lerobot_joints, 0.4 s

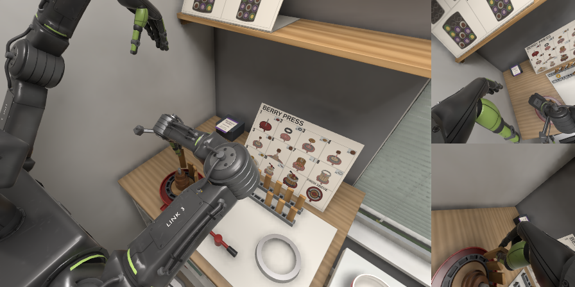R joints 112 15 -109 99 78 -55 60, 494 47 1058, -1 -4 -100, 86 52 -3, 0, tips 15 34 124, 17 54 125, 7 45 63, -11 43 56, -22 42 51. L joints 137 3 -86 29 96 -113 33, 500 93 1439, -22 -3 -97, -97 -9 23, 96, tips 15 12 123, 21 -106 124, 4 -106 125, -13 -107 122, -28 -104 102. Torso joints 459. Base. Camera 107 -417 1651, 58 43 -69, 58 -81 -2
{"right_j1.pos": 112.2, "right_j2.pos": 15.2, "right_j3.pos": -108.9, "right_j4.pos": 98.9, "right_j5.pos": 77.5, "right_j6.pos": -54.7, "right_j7.pos": 59.9, "right_grip.pos": 0, "right_thumb_x.pos": 15.1, "right_thumb_y.pos": 34.5, "right_thumb_z.pos": 123.9, "right_index_x.pos": 16.6, "right_index_y.pos": 54.5, "right_index_z.pos": 125.5, "right_middle_x.pos": 6.7, "right_middle_y.pos": 45.2, "right_middle_z.pos": 62.6, "right_ring_x.pos": -10.5, "right_ring_y.pos": 43.2, "right_ring_z.pos": 55.7, "right_little_x.pos": -22.2, "right_little_y.pos": 42.2, "right_little_z.pos": 50.9, "left_j1.pos": 136.9, "left_j2.pos": 3.2, "left_j3.pos": -85.9, "left_j4.pos": 29.4, "left_j5.pos": 95.7, "left_j6.pos": -113.0, "left_j7.pos": 32.9, "left_grip.pos": 100, "left_thumb_x.pos": 15.1, "left_thumb_y.pos": 12.0, "left_thumb_z.pos": 123.1, "left_index_x.pos": 21.1, "left_index_y.pos": -105.6, "left_index_z.pos": 124.2, "left_middle_x.pos": 4.0, "left_middle_y.pos": -106.2, "left_middle_z.pos": 125.3, "left_ring_x.pos": -12.5, "left_ring_y.pos": -106.9, "left_ring_z.pos": 121.5, "left_little_x.pos": -28.1, "left_little_y.pos": -104.4, "left_little_z.pos": 102.2, "t1.pos": 458.9, "forward.pos": 0.0, "left.pos": 0.0, "turn_left.pos": 0.0}

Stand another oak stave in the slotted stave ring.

{"right_j1.pos": 110.6, "right_j2.pos": 14.8, "right_j3.pos": -111.4, "right_j4.pos": 99.7, "right_j5.pos": 74.0, "right_j6.pos": -52.4, "right_j7.pos": 62.9, "right_grip.pos": 0, "right_thumb_x.pos": 16.1, "right_thumb_y.pos": 45.0, "right_thumb_z.pos": 120.5, "right_index_x.pos": 17.8, "right_index_y.pos": 44.5, "right_index_z.pos": 121.8, "right_middle_x.pos": 6.7, "right_middle_y.pos": 45.1, "right_middle_z.pos": 62.5, "right_ring_x.pos": -10.7, "right_ring_y.pos": 43.5, "right_ring_z.pos": 55.4, "right_little_x.pos": -21.5, "right_little_y.pos": 41.4, "right_little_z.pos": 50.9, "left_j1.pos": 137.0, "left_j2.pos": 2.9, "left_j3.pos": -86.0, "left_j4.pos": 28.9, "left_j5.pos": 95.6, "left_j6.pos": -113.0, "left_j7.pos": 32.6, "left_grip.pos": 100, "left_thumb_x.pos": 15.0, "left_thumb_y.pos": 12.0, "left_thumb_z.pos": 123.1, "left_index_x.pos": 21.1, "left_index_y.pos": -105.6, "left_index_z.pos": 124.2, "left_middle_x.pos": 4.0, "left_middle_y.pos": -106.2, "left_middle_z.pos": 125.3, "left_ring_x.pos": -12.6, "left_ring_y.pos": -106.9, "left_ring_z.pos": 121.5, "left_little_x.pos": -28.2, "left_little_y.pos": -104.3, "left_little_z.pos": 102.2, "t1.pos": 458.2, "forward.pos": 0.0, "left.pos": -0.1, "turn_left.pos": 0.0}
